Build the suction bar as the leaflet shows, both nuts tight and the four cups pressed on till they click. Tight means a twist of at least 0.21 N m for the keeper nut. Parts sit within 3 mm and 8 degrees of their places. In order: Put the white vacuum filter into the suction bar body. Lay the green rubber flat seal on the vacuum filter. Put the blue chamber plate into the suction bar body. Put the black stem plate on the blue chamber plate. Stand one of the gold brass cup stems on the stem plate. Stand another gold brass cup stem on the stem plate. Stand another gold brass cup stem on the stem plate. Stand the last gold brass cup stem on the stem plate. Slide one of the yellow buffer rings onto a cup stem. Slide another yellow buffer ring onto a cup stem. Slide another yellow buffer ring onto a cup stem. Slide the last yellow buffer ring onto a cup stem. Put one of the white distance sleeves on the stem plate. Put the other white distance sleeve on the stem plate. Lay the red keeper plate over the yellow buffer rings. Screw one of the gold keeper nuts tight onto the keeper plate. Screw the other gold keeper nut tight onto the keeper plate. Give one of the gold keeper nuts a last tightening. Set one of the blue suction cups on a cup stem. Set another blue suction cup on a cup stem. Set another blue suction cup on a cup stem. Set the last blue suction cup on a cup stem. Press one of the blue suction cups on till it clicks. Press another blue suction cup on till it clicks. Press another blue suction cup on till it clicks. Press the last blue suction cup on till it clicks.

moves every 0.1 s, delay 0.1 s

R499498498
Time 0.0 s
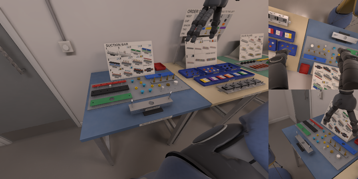C538 R587519389500600500412500452152t500408677i515590678m485590678e626439284

B497497494
B489490479
R503499497 B479483462
B472478449
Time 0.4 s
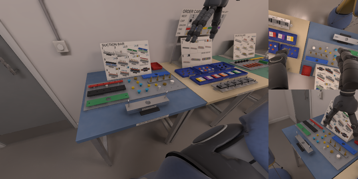C539 R587518389501600500412500452152t500408677i515590678m485590678e625439286

R503498496 B471476446
B474478451
B481484465
B491492483
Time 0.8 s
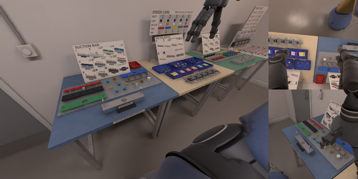C538 R586519389499600500412499452152t500408677i515590678m485590678e624440285

hold
hold
hold
hold
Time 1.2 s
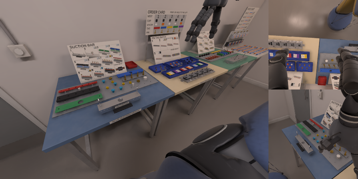C538 R586518389500600500412500452152t500408677i515590678m485590678e626439284

hold
hold
hold
hold
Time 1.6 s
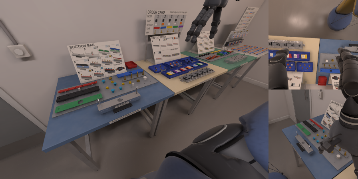C538 R586518389500600500412500452152t500408677i515590678m485590678e625439284

hold
R496497500500498500500t500504500i500496500m500496500e496498502
R491497503500496500500t500512500i500488500m500488500e492495504
R485505506500492500500t500512500i500489500m500489500e495499509
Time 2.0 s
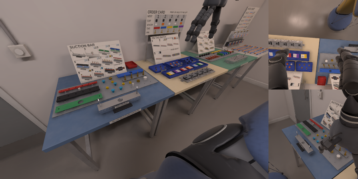C538 R585518390500600500413500450152t500411677i515587679m485587679e624439284

R480516508500488500500t500510499i500490499m500490499
R476525511500484500500t500507499i500490499m500490499
R471529513501480500500t500506500i500489500m500489500
R467532515501478501500t500506500i500488500m500488500
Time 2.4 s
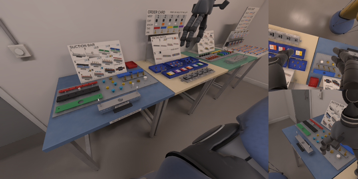C538 R576526395500600499425500434124t500425676i515572678m485572678e622439291

R466533515501478501500t500507500i500488500m500488500
R466534515501478501500t500507500i500488500m500488500
R466534515501477501500t500508500i500488500m500488500e500514537
R467534515501477501500t500508500i500488500m500488500e501517541
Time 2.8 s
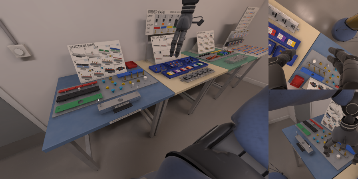C538 R562542402501600499451500413102t500433677i515557678m485557678e621442304

R467534516501478501500t500509500i500488500m500488500e505525546
R466534516501478501500t500509500i500488500m500488500e500523544
R466535516501477501500t500510500i500488500m500488500e496523544
R466533515501477501500t500509500i500488500m500488500e494523544
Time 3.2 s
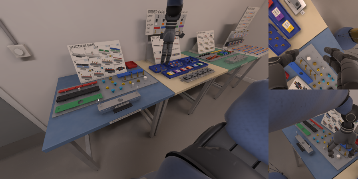C538 R547557409501600499483500401076t500444677i515543678m485543678e618449322

R467534515500478501500t500511500i500495500m500495500e489521541
R466534516501478501500t500512500i500495500m500495500e488525543
R466534516501478501500t500512500e486523540
R468533516501478501500t500501500i500499500m500499500e485523538
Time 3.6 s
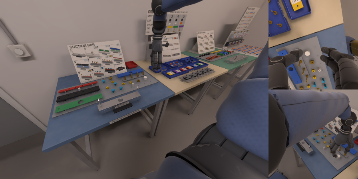C539 R533573416501600499517499401054t500458677i515534678m485534678e612457340

R469532514501479501500t500506499i500494499m500494499e485525536
R476529510501483501500t500504500i500499500m500499500e488521529
R484525507501488501500t500505500
R491518503501493501500t500503500i500499500m500499500
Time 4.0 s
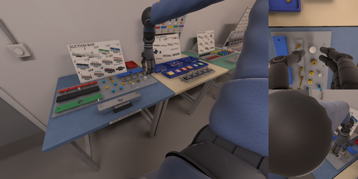C539 R521587421501600499543499410044t500464676i515531678m485531678e604465354

R497512501501497501500i500502500m500502500
R499505499
R500501499
hold
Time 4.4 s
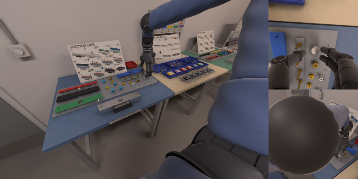C539 R520592422500600500547500412044t500466676i515532678m485532678e602467358

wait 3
R500497498
R500496498
hold
hold
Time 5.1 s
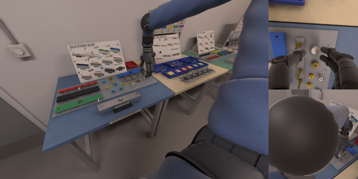C539 R520592422500600500547500412044t500466676i515533678m485533678e603467357

hold
hold
R499498498500499500500
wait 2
R500499499
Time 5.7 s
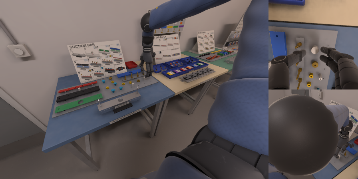C539 R520592422500600500548500412044t500466676i515533678m485533678e603467357

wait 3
R500499497
R500500496
R500502495
R499503496
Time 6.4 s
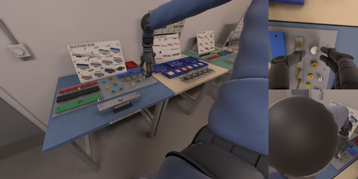C539 R520592421500600500548500412044t500466676i515533678m485533678e603467357

R499504498
R499504498
R500503498
R500503499
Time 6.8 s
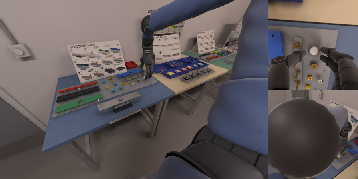C539 R520595421500600500548500412044t500466676i515533678m485533678e603468358

R500503499
R499504499
R499504498
R500504498
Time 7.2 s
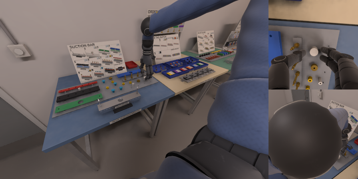C539 R520597421500600500548500412044t500466676i515533678m485533678e603469359

R500504499
R499504499
R499503499
R500503499
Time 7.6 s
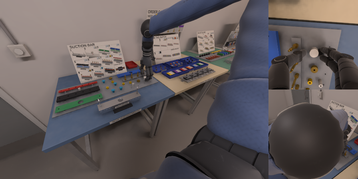C539 R520599421500600500548500412043t500467676i515533678m485533678e603470360

R500504499t500498501
R500505499
R500498499t500497501
Ri500500501m500500501
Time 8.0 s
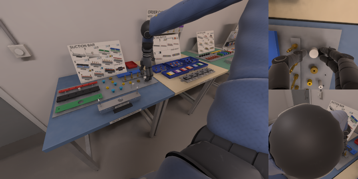C538 R520600421500600500548500412042t500468676i515532678m485532677e603470361

Rt500497501
Rt500496501
hold
Rt500496501
R499497499t500504500i500495500m500495500
R499493499500501500500t500505500
R499491499t500505500i500494500m500495500
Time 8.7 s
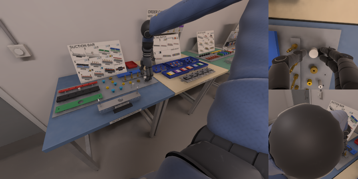C539 R520599421500600500548500412039t500469677i515530678m485530678e603470360

Rt500505500i500495500m500495500
R500497499500499500500t500505500i500495500m500495500
Rt500505500i500495500m500495500
Rt500505500i500495500m500495500
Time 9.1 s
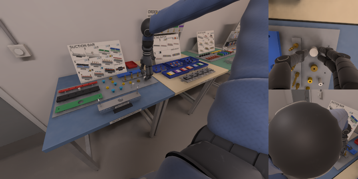C539 R520597421500600500548500412028t500474677i515525678m485525678e603469359

Rt500505500i500494500m500495500
Rt500499500i500500499m500495500
Rt500499499i500500499m500495500
Rt500504499i500496499m500499500
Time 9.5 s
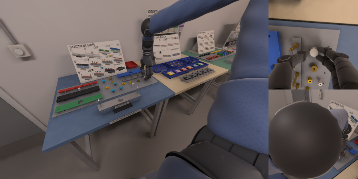C539 R520597421500600500548500412022t500477677i515522679m485520678e603469359

Rt500509498i500493499m500498499
Rt500509498
Ri500494498m500497498
Ri500493498m500496498
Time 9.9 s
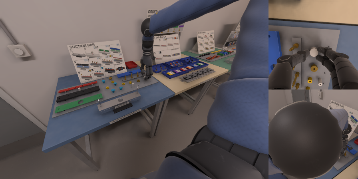C539 R520597421500600500548500412020t500478677i515522679m485519678e603469359

hold
hold
hold
R499494499
R499489498i500492498
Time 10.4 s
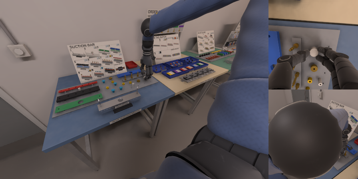C539 R520597421500600500548500412020t500478677i515522679m485519678e603469359

R497483494t500508498
R493480488t500508497
R486481478i500492497m500496499
R480485469e502501500
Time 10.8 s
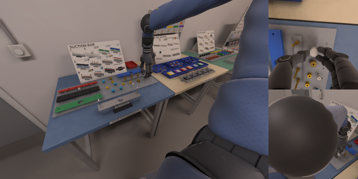C539 R519592418500600500548500412020t500478677i515522679m485519678e603466356

R475486462e504508505
R474486459t500508497i500491497m500495498e500503502
R473486458e493494498
R472485457e490490496
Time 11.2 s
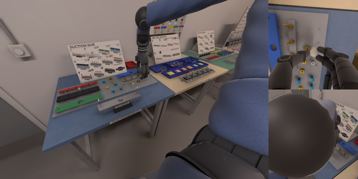C539 R509586403500600500548500412019t500478677i515522678m485519678e604466355

R472485457e489489496
R473486457499500500500e489492498
R473487457e492503508
R472489457e491505509
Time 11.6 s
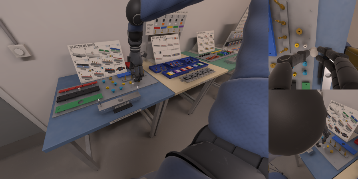C538 R498580385500600501548500412019t500478677i515522678m485519678e598460353

R472496457e485499506
R472503456e482504513
R472507456e480510520
R474511460e478510519
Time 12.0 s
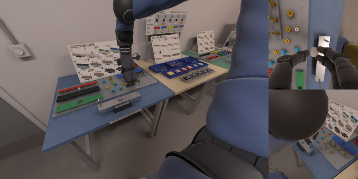C538 R486578367501600501548501412019t500478677i515522678m485519678e591460357

R478511466e480515521
R482510472e484516520
R489510481e489512514
R494508489e494507508
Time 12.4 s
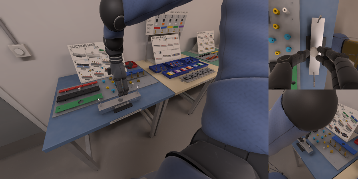C538 R477583352501600500548500412019t500478677i515522678m485519678e581464364

R497504494e499505505
hold
R499499499
hold
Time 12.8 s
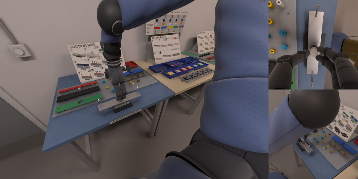C538 R476586350500600500548500412019t500478677i515522678m485519678e579465366

hold
hold
hold
R499499499
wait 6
R500500498
R501503498i500490496m500496499
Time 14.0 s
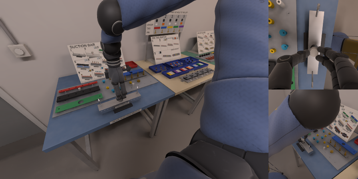C538 R475586350500600500548500412019t500478677i515522678m485519678e579465366

R502504498
R502504499
R501504498
R500504498
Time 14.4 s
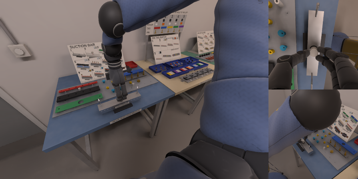C538 R476588350500600500548500412019t500478677i515521678m485519678e579466367

R500504499
R500504499
R500503499
R500499499
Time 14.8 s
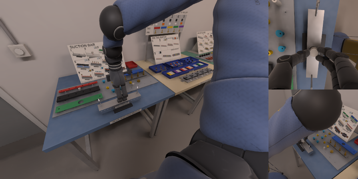C538 R476590350500600499548499412019t500478677i515521678m485518678e578467368

R500498498
hold
hold
hold
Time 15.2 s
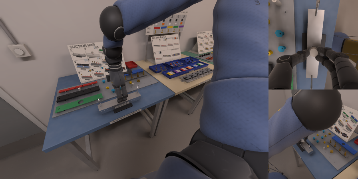C538 R476590350500600500548500412019t500477677i515521677m485518678e578467368

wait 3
R499499499
R499500499
R500503499
R500504499
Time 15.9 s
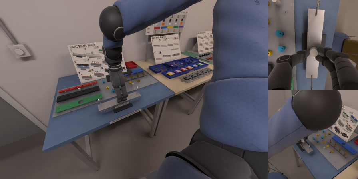C538 R476590350500600500548500412019t500478677i515521677m485518678e578467368

R500504499
R499502498
R500499499
hold
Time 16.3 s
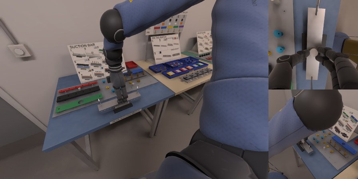C538 R476592350500600499548499412019t500477677i515521677m485518677e577467368

hold
R499499498
hold
hold
Ri500492498m500498500
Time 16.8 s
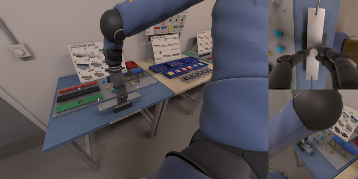C538 R476592350500600499548499412019t500477677i515521677m485518677e577467368

Rt500504499i500497499m500499500
Rt500499500i500501500m500501500
Rt500498500i500501500m500502500
R500498499t500497500i500503500m500503500
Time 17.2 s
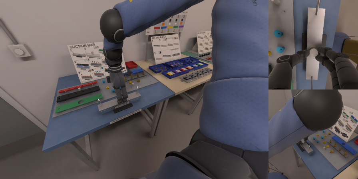C538 R476592350500600499548499412021t500477677i515522678m485518678e577467368

R499496499t500501500i500500499m500501500
R498490498t500498500i500502500m500503500
R496484498t500490499i500511500m500512500
R487480499t500483500i500517501m500519501
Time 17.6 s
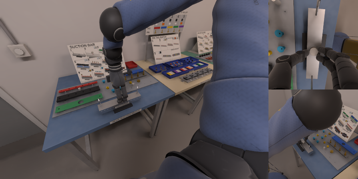C539 R476590350500600499548499412024t500475677i515523677m485521678e578466367

R478479499m500516500e485492497
R476482499e483499504
R479487499e485507510
R482490500e487515515
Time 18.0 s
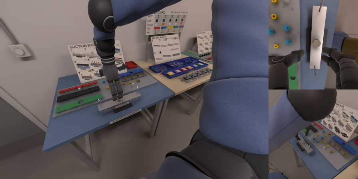C538 R469582350500600500548499412057t500459677i515539678m485539678e572463366

R482490499e485524522
R481490498e482537531
R483492498e480547536
R488495499e483548533
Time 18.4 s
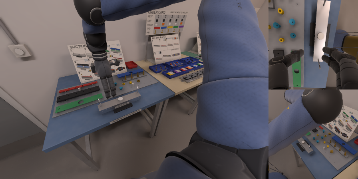C538 R461577350500600499548500412059t500458677i515539678m485540678e565472375

R494497499e490531520
hold
R499498498500500500500
hold
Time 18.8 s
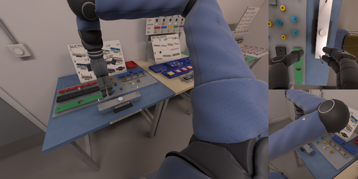C539 R458576350500600499548499412059t500458677i515539678m485540678e561484383

hold
hold
hold
hold
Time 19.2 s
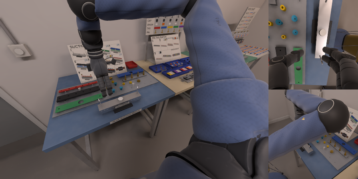C539 R458576350500600499548499412059t500458677i515539678m485540678e561485383

hold
R501499499 B500501501
R503499500 B500502502
R505499502500501499500 B499503503
R507499503 B499504504
R508498503500501500500 B499504505
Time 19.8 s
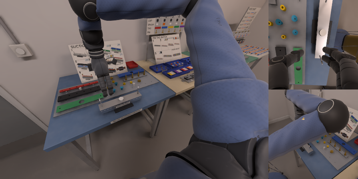C539 R459576351500600499547499412059t500458677i515539678m485540678e562485383

R510499505 B498505506
R512499506500502500500 B498507508
R513498505 B498508509
R514498506500502500500 B498508509
